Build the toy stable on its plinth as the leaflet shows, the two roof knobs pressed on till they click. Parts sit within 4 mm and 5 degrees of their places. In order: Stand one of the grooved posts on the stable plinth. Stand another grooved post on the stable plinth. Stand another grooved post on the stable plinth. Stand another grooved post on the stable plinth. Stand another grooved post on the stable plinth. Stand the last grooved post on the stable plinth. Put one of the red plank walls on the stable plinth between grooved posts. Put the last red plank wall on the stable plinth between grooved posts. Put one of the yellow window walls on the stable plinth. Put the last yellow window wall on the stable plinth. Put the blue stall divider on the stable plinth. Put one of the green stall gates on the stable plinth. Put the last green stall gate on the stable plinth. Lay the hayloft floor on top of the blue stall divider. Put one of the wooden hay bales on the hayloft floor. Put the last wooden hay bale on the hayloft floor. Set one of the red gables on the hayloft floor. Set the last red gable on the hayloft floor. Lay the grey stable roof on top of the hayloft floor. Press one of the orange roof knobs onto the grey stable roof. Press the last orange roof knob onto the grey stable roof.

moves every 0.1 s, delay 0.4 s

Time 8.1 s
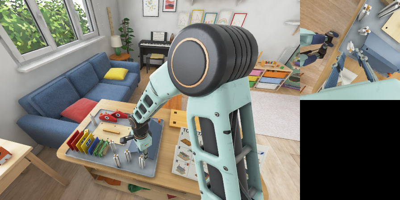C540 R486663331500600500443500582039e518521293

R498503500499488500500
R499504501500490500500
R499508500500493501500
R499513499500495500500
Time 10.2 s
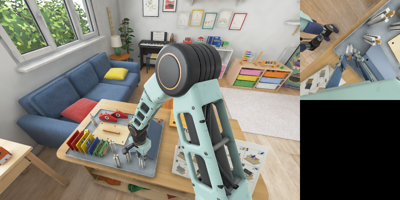C540 R484676332500600500421501561023e513529303

R502472502500499500500
R504464507
R509464517500499500500
R515467528500498501500
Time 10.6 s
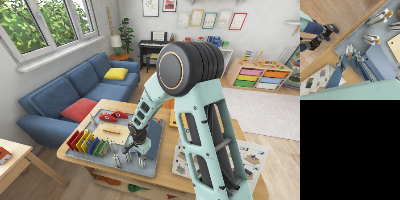C540 R484674331501600500420500561023e514528302

R522475537499497501500
R527484541499496500500
R530492544500496500500
R531496543501496500500
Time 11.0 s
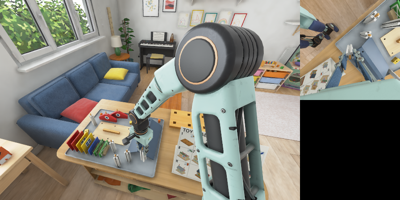C540 R487659337500600501419500559023e521521295

R534500541501496499500
R536502540501495499500
R538502538501495500500
R540501536501496500500
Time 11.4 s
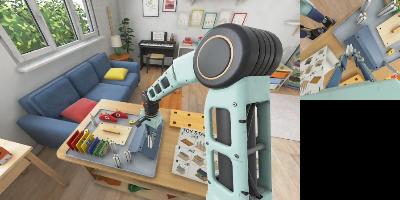C540 R500652355499600499416500555023e530522298

R541501534501496500500
R543502532500495500500
R544503529500495500500
R546502528501496500500
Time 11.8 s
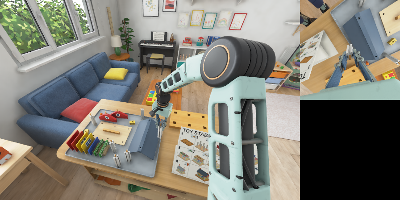C540 R516653371500600500413500548023e537528306

R547502525501496500500
R548502522501496499500
R549502519501495499500
R551501518501495500500
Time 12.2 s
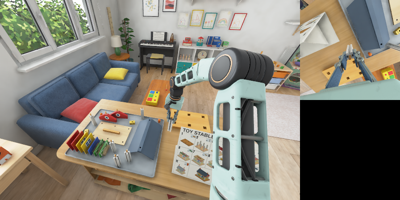C540 R535654385500600499409500542023e546535313

R552501515500496500500
R553502512500496500500e526520504
R552502510501496499500e526519502
R553502508501496499500
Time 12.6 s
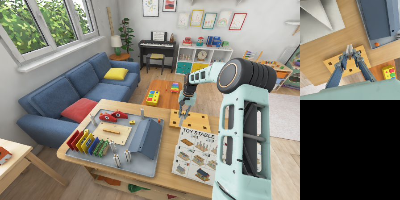C540 R556654394500600500407500536023e556542317

R552503505501496500500
R553505503500496500500
R550510501500496499500
R543517500500497499500
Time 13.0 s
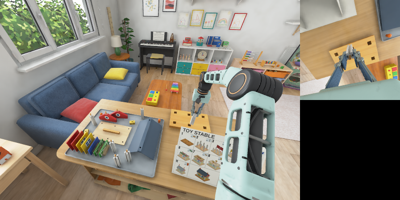C540 R579655399500600500405500530023e567551319

R528522500501498499500
R515524499
R506519500
R501513500500500500500
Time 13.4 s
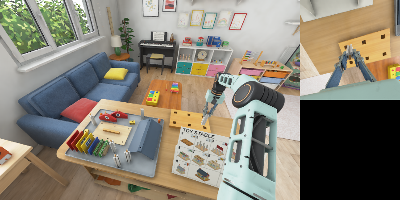C540 R602658400500600500403500524023e576562320

R499506500
R499502500
hold
hold
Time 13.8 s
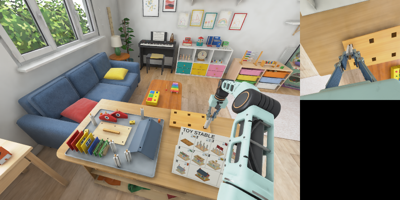C540 R608667400500600500403500523023e580569321

hold
R499500501
R499500502
R499501502
R499503501
R499505500
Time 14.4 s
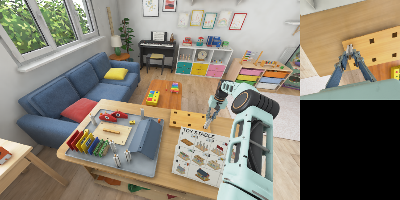C540 R608668400500600500403500523023e580570322

R500505500
R500505500
R500505500
R500505500
